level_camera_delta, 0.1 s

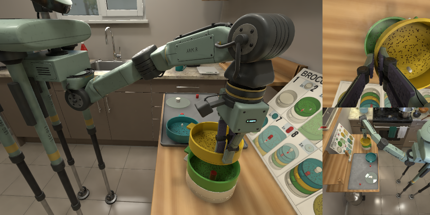R 147 272 273, -1 100 2, -7 -2 100, 7. Base. Camera 414, 0 48 88, 100 1 0

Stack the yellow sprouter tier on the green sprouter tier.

R498514477499496499493 B500500500
